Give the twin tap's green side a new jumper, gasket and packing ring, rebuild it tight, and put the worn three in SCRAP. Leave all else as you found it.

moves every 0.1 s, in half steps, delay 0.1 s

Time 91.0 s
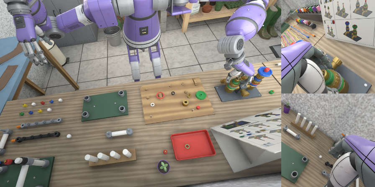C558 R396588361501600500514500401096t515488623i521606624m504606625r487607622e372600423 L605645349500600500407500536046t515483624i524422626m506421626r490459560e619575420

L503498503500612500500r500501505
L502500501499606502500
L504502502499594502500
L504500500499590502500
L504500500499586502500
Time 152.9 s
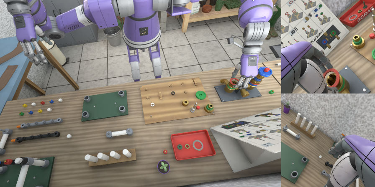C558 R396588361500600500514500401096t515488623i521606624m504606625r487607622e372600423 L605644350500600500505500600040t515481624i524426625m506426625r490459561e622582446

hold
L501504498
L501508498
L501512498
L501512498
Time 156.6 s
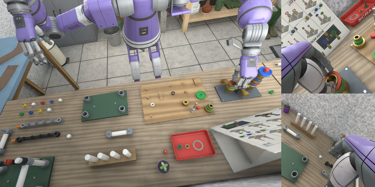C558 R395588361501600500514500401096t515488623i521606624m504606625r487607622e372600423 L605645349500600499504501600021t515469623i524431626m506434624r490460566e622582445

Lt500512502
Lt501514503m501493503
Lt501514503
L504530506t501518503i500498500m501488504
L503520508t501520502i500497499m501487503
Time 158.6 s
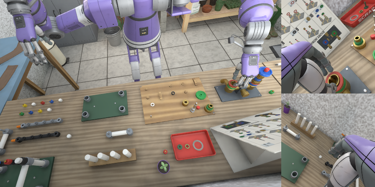C558 R396588361500600500514500401096t515488623i521606624m504606625r487607622e372600423 L605643349500600500504500600022t515471623i523434625m506433625r490460565e622582446

L500516500
L500520500i500499500m500499500
L500522500
L499526502
L501528503
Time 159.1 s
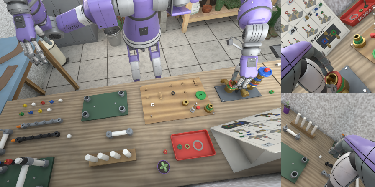C558 R396588361500600500514500401096t515488623i521606624m504606625r487607622e372600423 L605645349500600499504501600028t514475624i524431626m506433624r490460566e622582445

L501526503t501500500m500498501
L501520503502500501500
Lt502499500m500497502
hold
L501502498500500500500m501496503
hold
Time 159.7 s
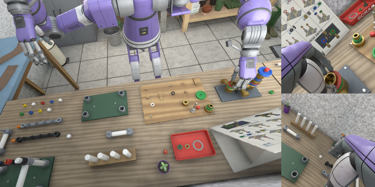C558 R396588361500600500514500401096t515488623i521606624m504606625r487607622e372600423 L605647349500600499504501600029t514476624i524431626m506433624r490460566e622582445

hold
L500504500m500495502
hold
L501500498t501497500
Lm500495502
Lm500495502
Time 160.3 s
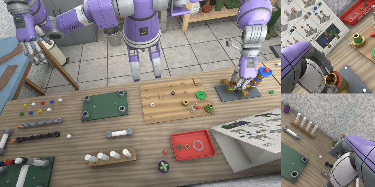C558 R396588361500600500514500401096t515488623i521606624m504606625r487607622e372600423 L605646349500600499504501600031t515476625i524431626m507430626r490460566e622582445

Lm500501499
Lm500503499
L500500500t501496500m500503499
Lt501496499m500502499
hold
hold
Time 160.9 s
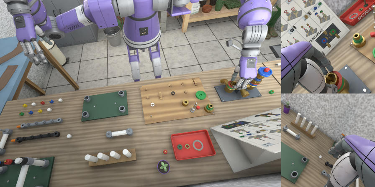C558 R396588361500600500514500401096t515488623i521606624m504606625r487607622e372600423 L605646349500600499504501600030t515476625i524431626m507431625r490460566e622582445

L499510502t501500499i500497500m500497500
L498518504502500501500
L500516504t500501500
L501512503
L502496501t501503501
L500476500t501504501
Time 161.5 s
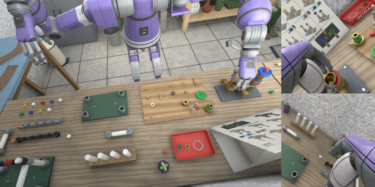C558 R396588361500600500514500401096t515488623i521606624m504606625r487607622e372600423 L605647349500600500504500600032t515475623i524428626m507428625r490460566e622582445

L491446496
L476426490
L448436474
L423460460
L408484451498500499500
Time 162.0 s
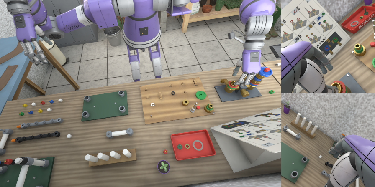C558 R396588361500600500514500401096t515488623i521606624m504606625r487607622e372600423 L600635347500600500504500600036t515479624i524428626m507428625r490460566e622581443

L401496451
L400502453e489474411
L399502452
L400500448497500501500
L402504449
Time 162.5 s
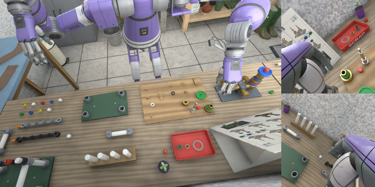C558 R396588361500600500514500401096t515488623i521606624m504606625r487607622e372600422 L576633335500600499504501600036t516479624i524428626m507428625r490460566e619575421

L409520454
L417540460e461506417
L442560472e469516440
L469572485t499500500e480526464
L493572497e490530483
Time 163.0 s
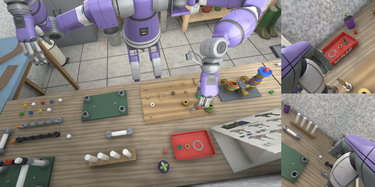C558 R396588361500600500514500401096t515488623i521606624m504606625r487607622e372600422 L554640324500600498504502600036t516479624i524428626m507428625r490460566e610575399

L500568500
L502556501
L500548500
L500536500
L500526500
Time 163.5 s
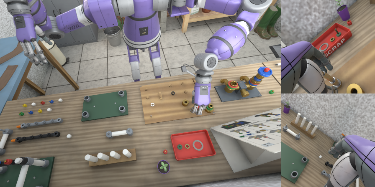C558 R396588361500600500514500401096t515488623i521606624m504606625r487607622e372600423 L553656323500600498504502600036t515479624i524428626m507428625r490460566e608583396

L500514500
L500506500
hold
hold
Lt500495500i500506500m500505500
hold
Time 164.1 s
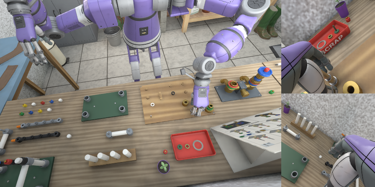C558 R396588361500600500514500401096t515488623i521606624m504606625r487607622e372600423 L553659323500600498504502600035t515479624i524428626m507428625r490460566e608585396

Li500506500m500505500
Lt500496500i500506500m500505500
Lt500496500i500506500m500505500
Lt500496500i500506500m500505500
Lt500496500i500506500m500505500
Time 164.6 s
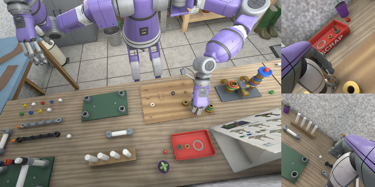C558 R396588361500600500514500401096t515488623i521606624m504606625r487607622e372600423 L553659323500600498504502600019t515472624i524439626m507437625r490460566e608585396

Lt500496500i500505500m500505500
Lt500496500m500505500
Lt500496500m500500499
Lt500495500
Lt500497499i499504499m499504499r500500499
